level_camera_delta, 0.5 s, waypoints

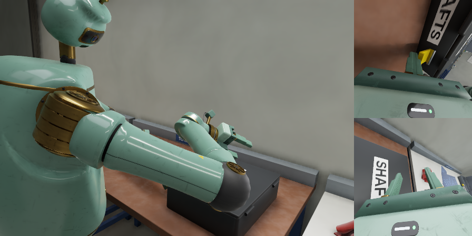R 228 287 761, 87 42 27, 50 -76 -41, 60. L -19 471 830, 53 72 -45, 55 -70 -46, 0. Base. Camera 509, 1 24 97, 100 -4 0

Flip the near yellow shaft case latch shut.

R501500499500500500500 L502474499500500499501 B500500500
